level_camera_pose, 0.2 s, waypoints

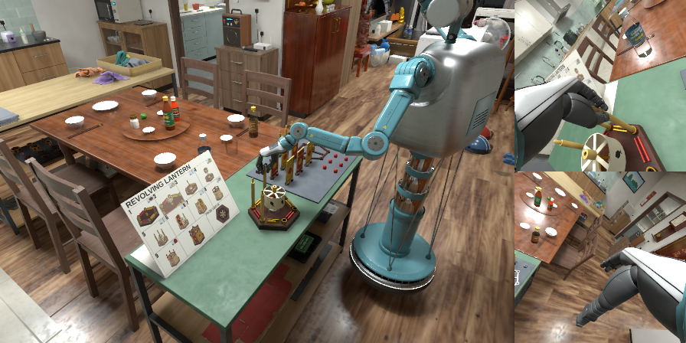R 586 236 1747, 0 100 0, -62 0 78, 96, tips 15 -12 123, 21 106 124, 4 106 125. L 35 749 1136, -12 99 -4, 99 12 6, 4, tips 15 -41 124, 21 -60 127, 3 -61 127. Base. Camera 927, 0 55 83, 100 0 0
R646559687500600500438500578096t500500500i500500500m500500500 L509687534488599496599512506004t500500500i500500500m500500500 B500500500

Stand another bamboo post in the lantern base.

R646559687500600500438500579096 L509692534488599496599512506000t499492497i500504499m500505499
